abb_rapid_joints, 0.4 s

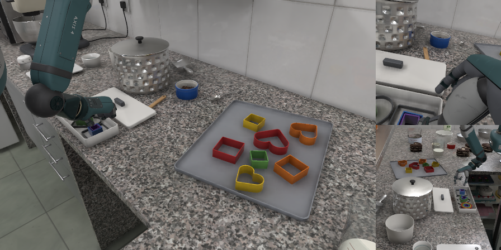R joints -32 77 139 -87 43, 326 204 68, 8 53 -85, 100 -2 8, 30, tips 15 16 125, 15 78 126, 7 43 74. Torso joints 896. Base. Camera 190 -519 498, 43 71 -56, 84 -53 -3
MoveAbsJ [-31.6,77.4,138.5,-87.0,42.7], vmax, fine, tool0;
g_MoveTo 29.7;
Set_thumb [15.3,15.9,124.5];
Set_index [14.9,77.9,125.6];
Set_middle [6.5,43.5,73.7];
Set_torso [895.9];
Set_base [0.0,0.0,0.0];

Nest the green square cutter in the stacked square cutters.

MoveAbsJ [-15.9,72.2,137.8,-78.4,37.8], vmax, fine, tool0;
g_MoveTo 35.1;
Set_thumb [15.4,12.8,124.5];
Set_index [15.0,80.8,125.5];
Set_middle [6.5,43.5,73.5];
